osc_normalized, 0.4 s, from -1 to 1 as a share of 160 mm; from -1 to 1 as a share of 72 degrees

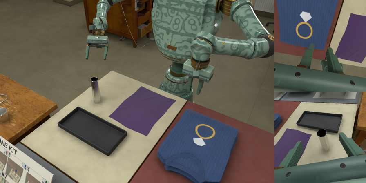R 469 -289 245, 72 43 -54, 50 -86 -1, 87. L 477 278 291, 0 0 -100, 2 -100 0, 30. Base. Camera 1224 511 898, -63 -44 -64, -57 82 0

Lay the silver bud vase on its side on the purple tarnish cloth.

[0.001, 0.001, -0.221, 0.000, 0.000, 0.000, -0.58, 0.002, -0.003, -0.229, 0.000, 0.000, 0.000, 0.45, 0.000, 0.000, 0.000]
